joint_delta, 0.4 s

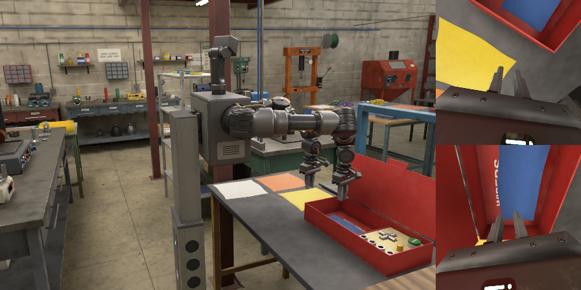R joints 90 15 -118 76 -62 7 43, 586 -169 137, 0 0 -100, -94 -34 -1, 22. L joints 88 -3 -113 77 -67 3 -79, 520 10 137, 0 0 -100, -94 -35 0, 22. Torso joints 873. Base. Camera -354 -1427 773, 26 93 -25, 96 -27 -3

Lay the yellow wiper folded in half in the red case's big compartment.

R500503500503501499500500 L500498500499499500501500 B500500600
